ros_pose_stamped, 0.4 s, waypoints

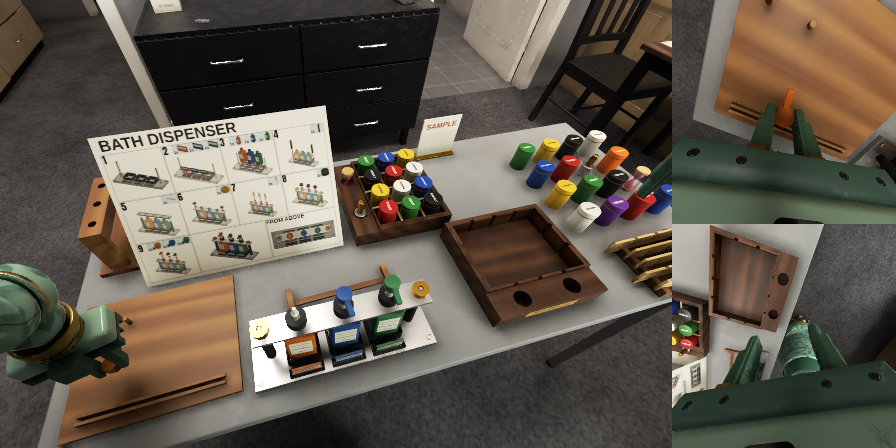R 415 -423 310, 1 0 -100, -71 -71 -1, 59. L 291 352 73, 0 0 -100, 48 -88 0, 22. Base. Head 0 51. Camera 152 0 592, 63 0 -78, 0 -100 0
right_pose: {position: {x: 0.4150, y: -0.4234, z: 0.3104}, orientation: {x: -0.923, y: 0.384, z: -0.003, w: 0.004}}
right_gripper: {position: 0.0590}
left_pose: {position: {x: 0.2913, y: 0.3522, z: 0.0728}, orientation: {x: -0.969, y: -0.247, z: -0.001, w: 0.002}}
left_gripper: {position: 0.0222}
base: {forward: 0.0000, left: 0.0000, turn_left: 0.000}
head: {pan: -0.002, tilt: 0.889}

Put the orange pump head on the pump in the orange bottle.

right_pose: {position: {x: 0.4155, y: -0.4235, z: 0.3101}, orientation: {x: -0.923, y: 0.384, z: -0.003, w: 0.004}}
left_pose: {position: {x: 0.3030, y: 0.2802, z: 0.1231}, orientation: {x: -0.985, y: 0.170, z: 0.005, w: 0.004}}
left_gripper: {position: 0.0122}
base: {forward: 0.0000, left: 0.0001, turn_left: 0.000}
